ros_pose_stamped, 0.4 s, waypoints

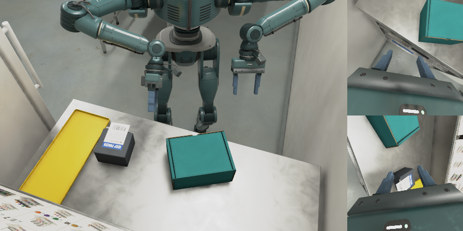R 515 -148 177, 73 -9 -68, 67 -8 74, 64. L 458 195 192, 49 -1 -87, -1 -100 0, 66. Base. Camera 1169 -76 1005, -60 0 -80, 2 100 -1
right_pose: {position: {x: 0.5155, y: -0.1483, z: 0.1769}, orientation: {x: 0.687, y: 0.606, z: 0.265, w: 0.301}}
right_gripper: {position: 0.0636}
left_pose: {position: {x: 0.4577, y: 0.1952, z: 0.1921}, orientation: {x: 0.967, y: -0.002, z: 0.255, w: 0.003}}
left_gripper: {position: 0.0657}
base: {forward: 0.0000, left: 0.0000, turn_left: 0.000}

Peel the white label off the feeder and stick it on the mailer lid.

right_pose: {position: {x: 0.5125, y: -0.2283, z: 0.1594}, orientation: {x: 0.687, y: 0.604, z: 0.267, w: 0.303}}
right_gripper: {position: 0.0516}
left_pose: {position: {x: 0.4578, y: 0.1951, z: 0.1923}, orientation: {x: 0.967, y: -0.002, z: 0.255, w: 0.003}}
base: {forward: -0.0003, left: 0.0002, turn_left: 0.000}
